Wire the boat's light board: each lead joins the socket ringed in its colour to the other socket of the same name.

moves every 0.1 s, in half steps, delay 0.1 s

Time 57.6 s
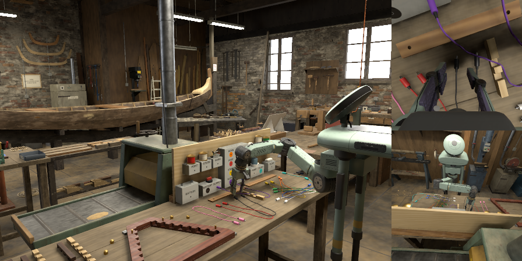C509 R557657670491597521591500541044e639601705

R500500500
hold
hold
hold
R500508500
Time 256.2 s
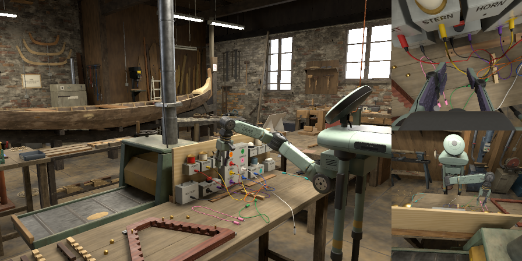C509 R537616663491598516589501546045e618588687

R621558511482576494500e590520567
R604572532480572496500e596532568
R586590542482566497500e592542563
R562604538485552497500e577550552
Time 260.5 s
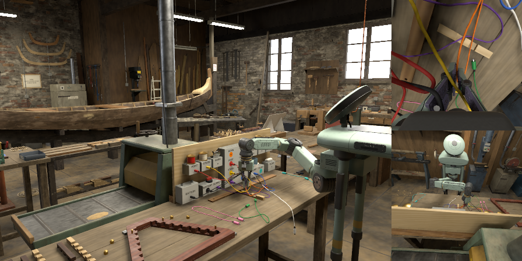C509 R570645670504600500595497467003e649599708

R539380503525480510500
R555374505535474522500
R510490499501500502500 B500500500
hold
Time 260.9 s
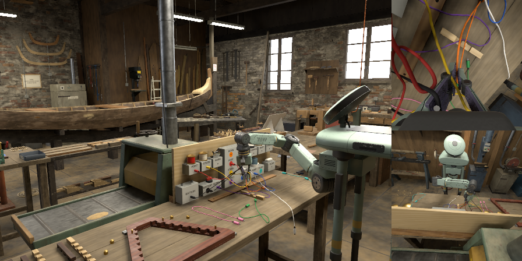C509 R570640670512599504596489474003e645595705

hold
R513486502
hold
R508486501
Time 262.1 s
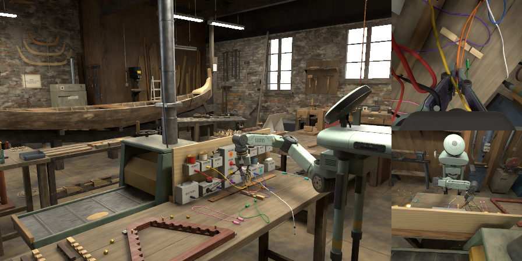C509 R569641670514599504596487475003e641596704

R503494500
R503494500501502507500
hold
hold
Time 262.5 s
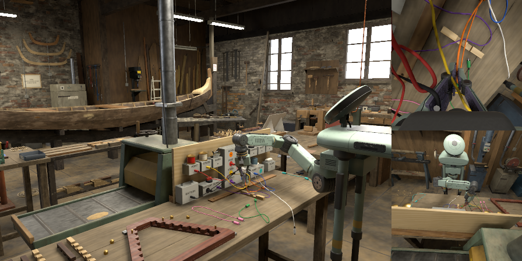C509 R568641670514599503596488475003e641596704

R506498500
R506508500502504509500
R506526500500506513500
R504544499499508514500
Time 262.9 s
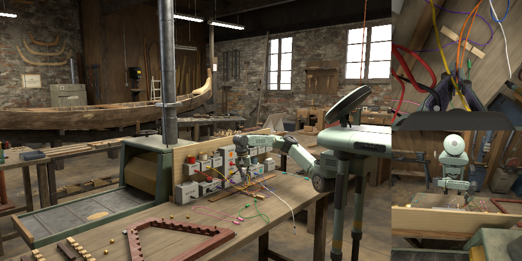C509 R569644670511599503596490473003e643598706

R504556499499508514500e533526519
R502562499499508514500e533528519
R500560500498508513500e526530517
R502558499496506511500e522532516
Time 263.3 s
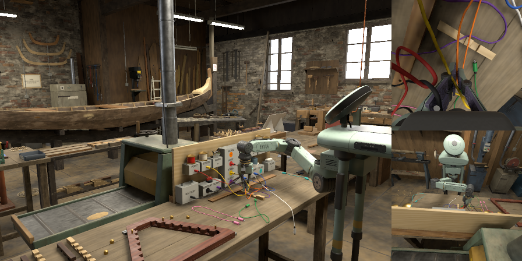C509 R569656669502600502595499468003e648603709

R502548499498504510500
R502530499500504506540
R500514500500502503540
R499504498498500501540
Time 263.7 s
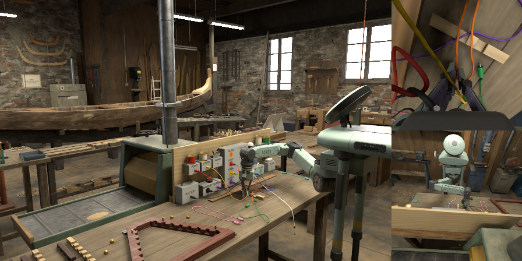C509 R569663669497600501594503465008e651607711

R500500500500500500540
R500500500500500500540
R500500500500500500540
R500500500500500500540
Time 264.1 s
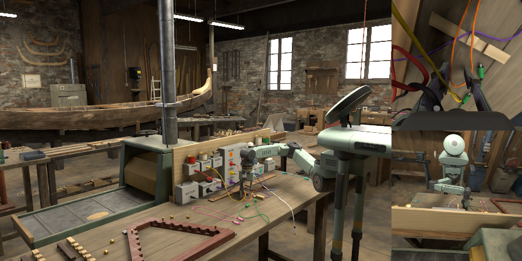C509 R569664669497600501594503465037e651608711

R500500500500500500534
hold
hold
hold
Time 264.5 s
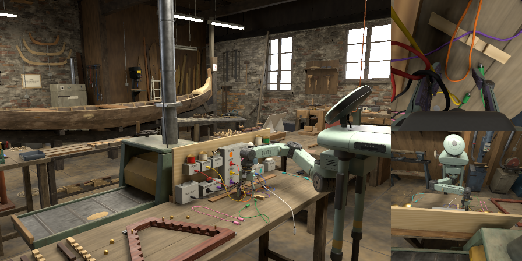C509 R569664669497600501594503465075e651608711

hold
hold
hold
hold
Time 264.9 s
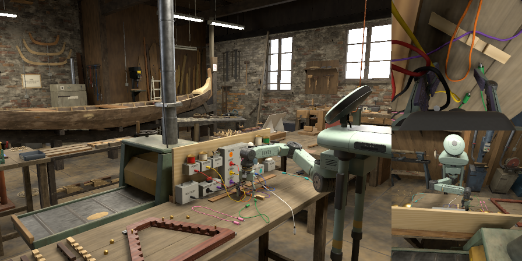C509 R569664669497600501594503465075e651608711

hold
R498488501
R498474501
R498454501499500498500
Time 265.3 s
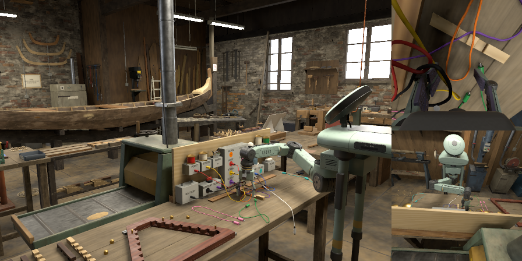C509 R569662669497600501594503465075e651607711

R497440503500500497500
R494434502500500497500e491466487
R497434503500498497500e493464485
R497434503500498497500e494468487
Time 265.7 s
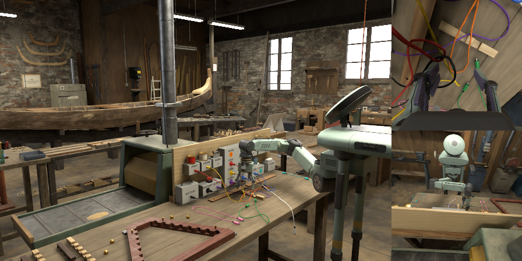C509 R568650670498600500594502465075e650602709

R497438503e491472487
R497454503499500498500e494480490
R498470501499500498500
R500486500
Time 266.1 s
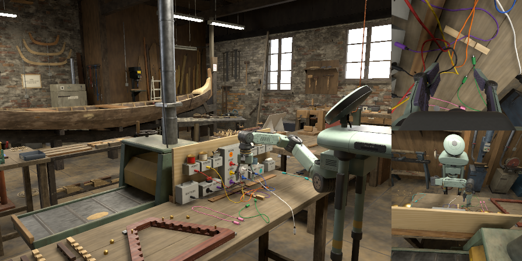C509 R568637670499600500594500466075e649596706

R500496500
hold
hold
hold
R507502496500502500460
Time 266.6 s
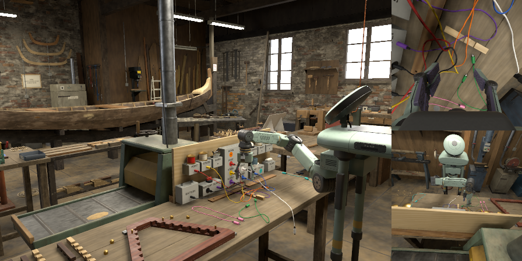C509 R568637670500600500594500466075e649596706

R518506493500504500460
R531510489500506500460
R542512485500508500460
R548514482500510500464
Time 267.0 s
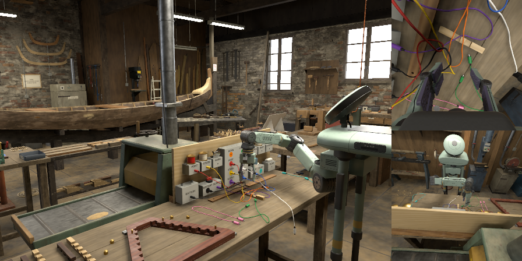C509 R573638669500600500593500463056e651596707

R544518483500510497500
R531530489500508497500
R513544497
R498554504e502520509
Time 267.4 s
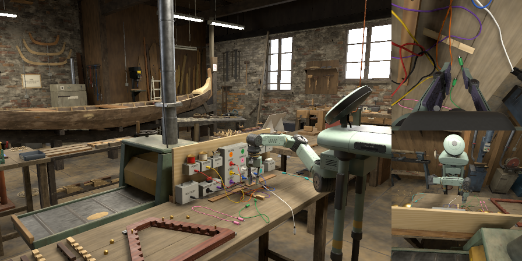C509 R580645666500600500590500457025e658598709

R492558507e499520508
R490560506
R490558506
R490552506
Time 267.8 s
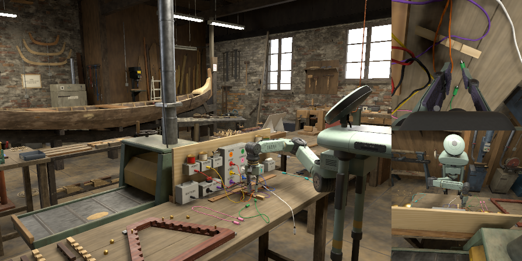C509 R579656667501600500590499457025e657602710

R491544505
R493536504
R493530504
R494520502
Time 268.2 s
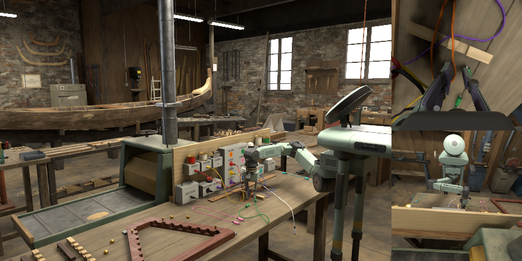C509 R577665668501600500590500457024e655607712

R497518503
hold
hold
hold
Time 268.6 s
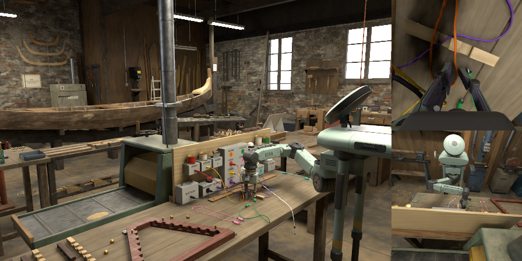C509 R576668668501600500590499457023e655608712

hold
R500500500500500500475
hold
hold
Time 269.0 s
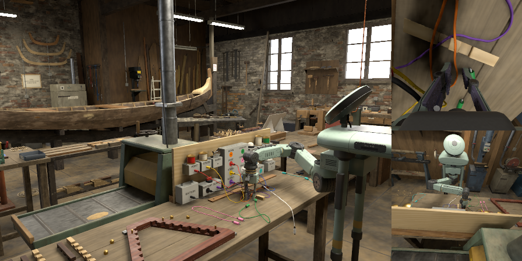C509 R576668668501600500590500457019e655608712

hold
hold
hold
hold
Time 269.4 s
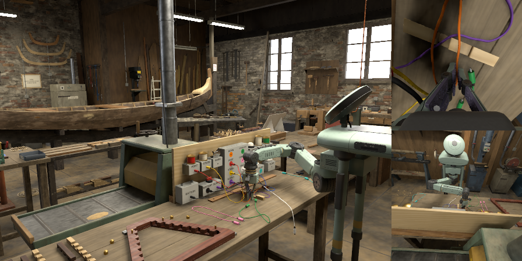C509 R576668668501600500590500457003e655608712

hold
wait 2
R503488497
R506474495
R513450491e513472494
